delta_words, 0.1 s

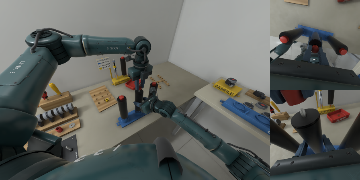R 25 447 371, -58 50 64, 74 0 67, 49. L 25 325 370, 0 100 -1, 86 0 51, 23. Base. Head 15 43. Camera 600, 0 69 73, 100 0 0

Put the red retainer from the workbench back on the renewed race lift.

R down 1 near 1 tipaway 0 close 10 L down 8 close 23 B500500500 E499500
